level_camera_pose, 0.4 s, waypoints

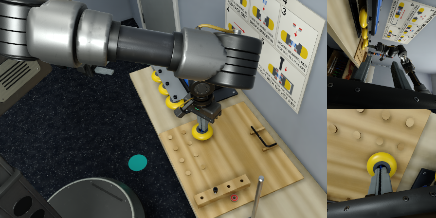R 27 819 641, 0 100 0, -75 0 66, 2. L -297 722 875, 91 0 -41, 0 -100 0, 46. Camera 1605, -10 74 66, 99 13 0
R507705410500600500425500566002 L426681469591500459500400500046

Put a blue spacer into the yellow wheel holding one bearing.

R506705410500600500425500566006
